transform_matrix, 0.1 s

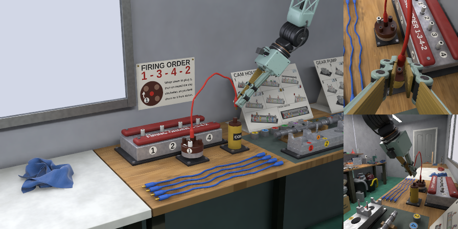R 334 -661 212, 60 -22 -77, -34 -94 0, 14. Camera 1348 615 653, -46 -84 -29, -87 48 -3
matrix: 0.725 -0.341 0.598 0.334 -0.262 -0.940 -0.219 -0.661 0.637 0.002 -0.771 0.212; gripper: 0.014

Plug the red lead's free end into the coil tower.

matrix: 0.702 -0.343 0.624 0.336 -0.255 -0.939 -0.229 -0.662 0.665 0.002 -0.747 0.193; gripper: 0.000
